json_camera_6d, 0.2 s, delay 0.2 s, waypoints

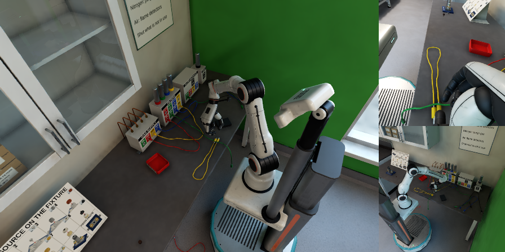R 184 38 1477, 42 74 52, -74 61 -27, 9, tips 24 45 155, 25 89 157, 9 62 105, -14 57 94, -31 55 84. Base. Camera 2049, -7 -67 -73
{"arm": {"position": [0.184, 0.038, 1.477], "rotation": [0.518, 0.279, -0.809, -0.744, 0.613, -0.265], "gripper": 0.009, "thumb": [0.024, 0.045, 0.155], "index": [0.025, 0.089, 0.157], "middle": [0.009, 0.062, 0.105], "ring": [-0.014, 0.057, 0.094], "little": [-0.031, 0.055, 0.084]}, "base": [0.000, 0.000, 0.000]}

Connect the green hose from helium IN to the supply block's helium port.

{"arm": {"position": [0.207, 0.075, 1.481], "rotation": [0.795, 0.057, -0.604, -0.474, 0.679, -0.560], "gripper": 0.009, "thumb": [0.024, 0.045, 0.155], "index": [0.025, 0.088, 0.157], "middle": [0.009, 0.062, 0.105], "ring": [-0.014, 0.057, 0.093], "little": [-0.030, 0.055, 0.085]}, "base": [0.000, 0.000, 0.001]}
